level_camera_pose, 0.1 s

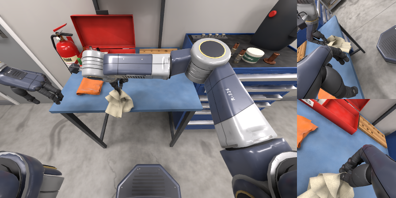R -147 391 376, 0 100 1, 13 -1 99, 0, tips 14 37 125, 23 47 125, 5 48 124, -10 43 56, -22 42 51. L -390 338 254, 0 100 0, -100 0 -8, 65, tips 15 -7 124, 24 -86 125, 7 -87 125, -10 -41 66, -21 -39 59. Base. Head 0 52. Camera 1338, 0 79 61, 100 0 0
R463598344500600501513499599000t500500500i500500500m500500500r500500500l500500500 L403584314500600500400500492065t500500500i500500500m500500500r500500500l500500500 B500500500 E500500

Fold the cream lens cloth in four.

R465593344500600502507498600000t504532485i496486494m500489493l501499501 L403584313500600500400500492064t500499501m500501501
